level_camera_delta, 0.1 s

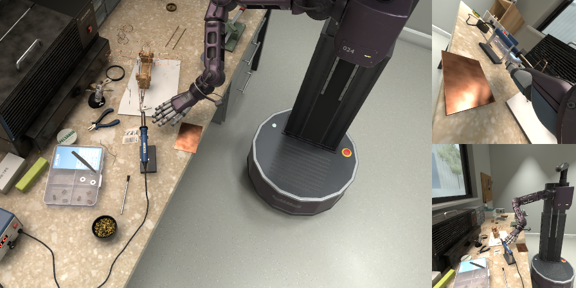R -34 1307 863, -24 96 -15, -83 -28 -48, 24, tips 46 87 63, 23 118 85, 3 129 86, -15 121 82, -34 103 72. Camera 2116, 7 86 51, 100 -8 0

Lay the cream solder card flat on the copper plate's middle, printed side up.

R478518493499500502501i500502497m500500500r500500501l500501499
